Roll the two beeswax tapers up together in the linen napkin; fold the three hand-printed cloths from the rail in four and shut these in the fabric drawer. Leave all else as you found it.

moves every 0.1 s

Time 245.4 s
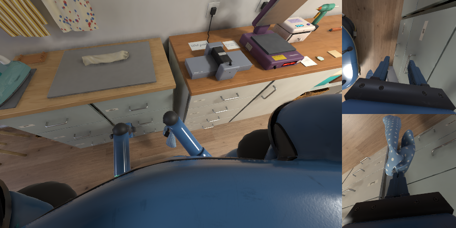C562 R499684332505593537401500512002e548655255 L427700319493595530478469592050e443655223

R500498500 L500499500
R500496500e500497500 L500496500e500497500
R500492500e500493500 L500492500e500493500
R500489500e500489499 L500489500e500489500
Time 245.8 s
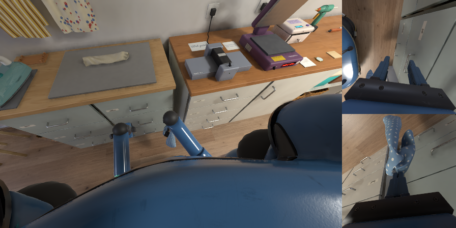C562 R499683332505593537401500512002e548656255 L427700319493595530478469592050e443655223

R500486500e501486499 L500486500e500486500
R500483500e501482499 L500483500e500482500
R500479500e500480500 L500479500e500480500
R500476499e500480500 L500476500e500480500
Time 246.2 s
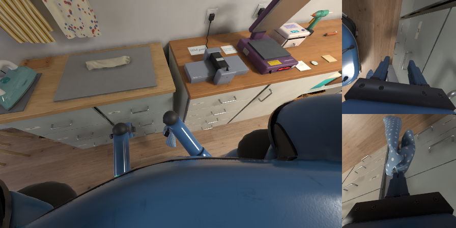C562 R499683332505593537401500512002e548655255 L427700319493595530478469592050e443655223

R500474500e499480501 L500474500e500480501
R500476500e499480501 L500476500e500480500
R501479500e500480500 L500479500e500480500
R500480500e500480500 L500481499e500480500
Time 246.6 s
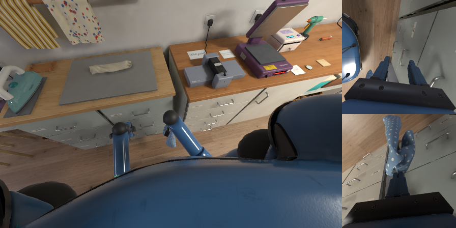C562 R499682332505593537401500512002e547656256 L427698320493595530478469592050e443656224

R500480500e500480500 L500481500e500480500
R500480500e500480500 L500480500e500480500
R500479500e500480500 L500479500e500480500
R500480500e500480500 L500480500e500480500
